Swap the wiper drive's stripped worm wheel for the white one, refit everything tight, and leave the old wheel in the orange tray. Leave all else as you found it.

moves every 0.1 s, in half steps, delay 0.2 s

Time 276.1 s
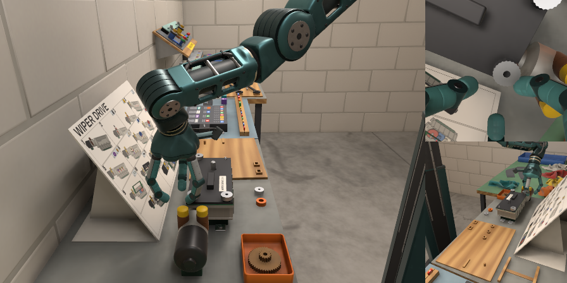C524 R481595396501600499499499400038t500471652i522512651m475514653e536520411

R535498520501440502500i504502501
R513500534500432500500
R485500540499422498500i503502501
R466500517500418500500
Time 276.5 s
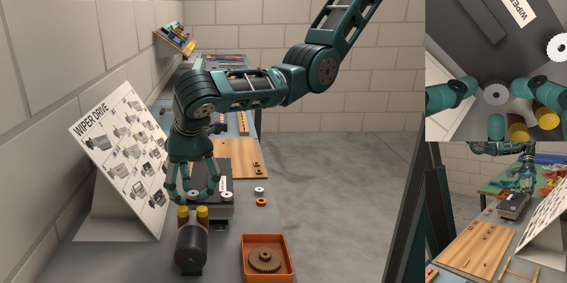C524 R487594398500600500539500408039t500471652i523513651m475514653e548534416

R465500485500424500500
R487500480501478502500
R508500492501544502500
R515500495498578501500
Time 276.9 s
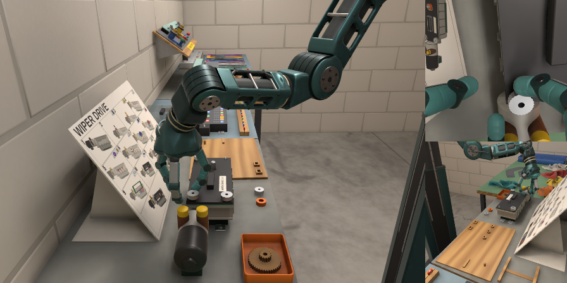C524 R481595400501600500581500441041t500471652i525515652m475514653e553539422

R510500489498586501500i498499500
R501500487500588500500
R491500489500586500500i495497499
R483498496502578499500i494496499
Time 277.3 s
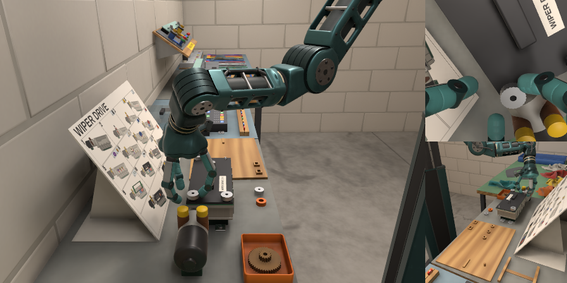C524 R484595399500600499540499408044t500471652i529517653m475514653e548534418

R479498507502570499500i492496498
R484498509501552502500i492495498
R500498489500498500500i492496498
R515498474500448500500i493496498
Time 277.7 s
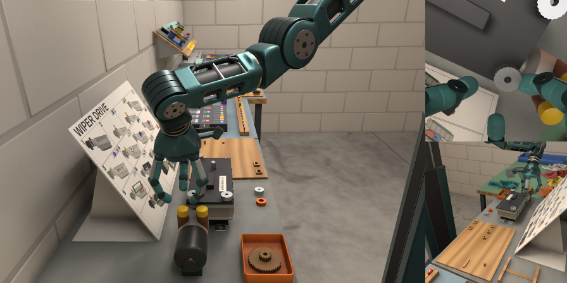C524 R481595398500600499488500401043t500471652i528516654m475514653e536520412

R528498485502434499500i495497498
R536498508501438502500i501501500
R532500519500448500500i504502501
R520500515500470500500
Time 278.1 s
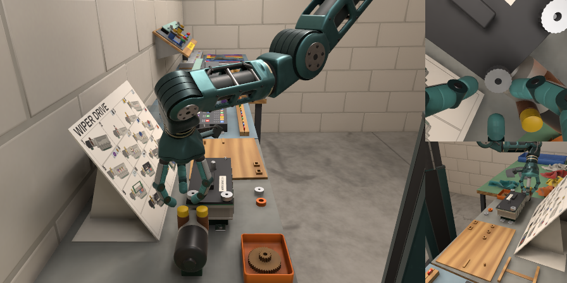C524 R485595396500600500526500403038t500471652i521512651m475514653e545531414

hold
hold
hold
hold
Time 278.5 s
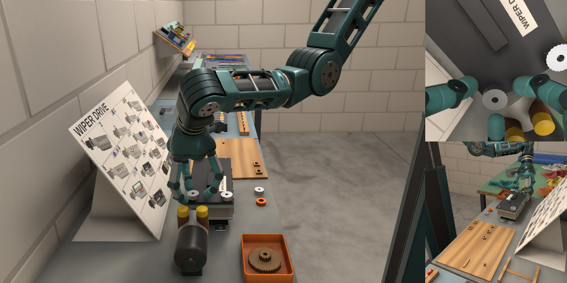C524 R488595398500600500538500408040t500471652i524514652m475514653e550536417

R499500503500494500500
R487500521500464500500
R476500535500434500500
R469500514500420500500
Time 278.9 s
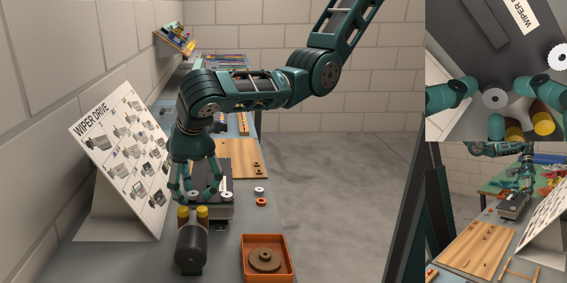C524 R487595398500600500543500410041t500471652i524514652m475514653e551536417

R469500485500428500500
R487500481501486502500
R508500492501548502500
R515500494498578501500
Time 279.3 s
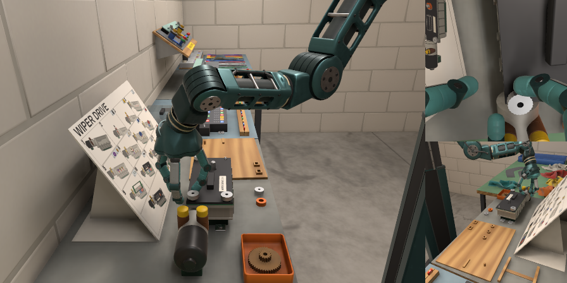C524 R481595400501600500581500441041t500471652i525515653m475514653e553539422

R509500490498586501500
R499500487500588500500
R489498490501586502500i495497499
R482498499501578502500i494496498
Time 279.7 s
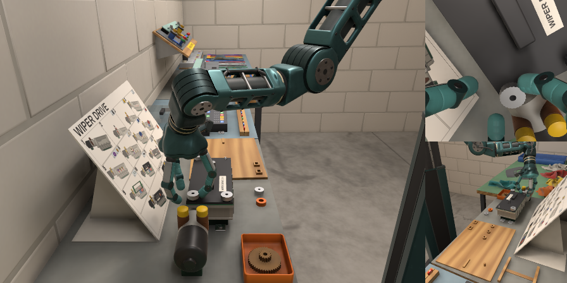C524 R484595399500600500539499408044t500471652i529517654m475514653e548534418

R479498507502570499500i492496498
R485498506502546499500i492495497
R501498487500492500500i491495497
R517500473500446500500i492495497
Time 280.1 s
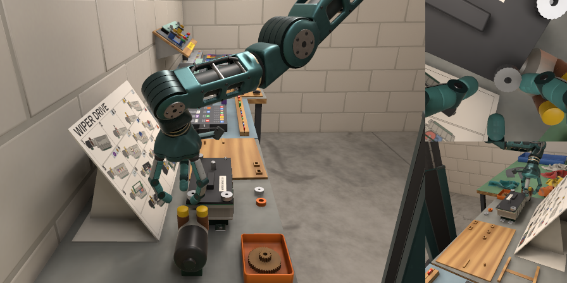C524 R481595398500600500485500401043t500471652i528516653m475514653e533517412

R529500487500434500500
R535498511500440500500i502501501
R529500526500440500500i504502502
R504500538500430500500i504503502
